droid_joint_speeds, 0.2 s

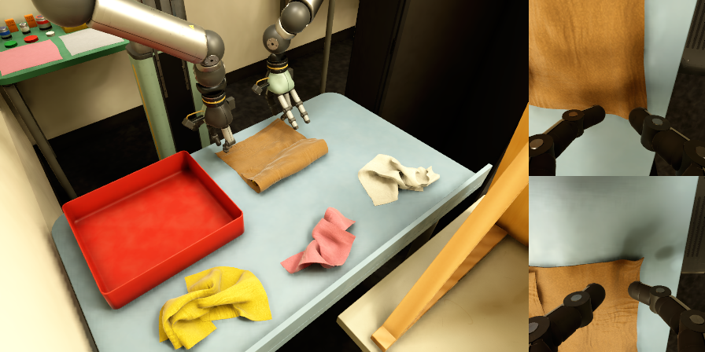R joints 67 20 -116 95 -56 -24 -22, 384 -69 51, 0 4 -100, -100 -7 0, 19, tips 0 -19 144, 23 103 129, 0 17 146, -23 102 129. L joints 48 38 -92 104 -64 -42 148, 366 153 52, 7 0 -100, -100 -3 -7, 20, tips 0 20 145, 23 -102 130, 0 -18 147, -23 -103 129. Torso joints 914. Base. Camera 1103 -440 714, -58 41 -70, 60 80 -2

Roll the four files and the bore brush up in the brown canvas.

[0.00, -0.03, 0.00, -0.02, -0.05, 0.03, 0.01, 0.84, 0.000, 0.000, 0.000, 0.000, 0.000, 0.000, 0.000, 0.000, 0.000, 0.000, 0.000, 0.000, 0.00, -0.03, 0.01, -0.03, -0.07, 0.02, 0.08, 0.84, 0.000, 0.000, 0.000, 0.000, 0.000, 0.000, 0.000, 0.000, 0.000, 0.000, 0.000, 0.000, 0.000, 0.000, 0.000, 0.00]
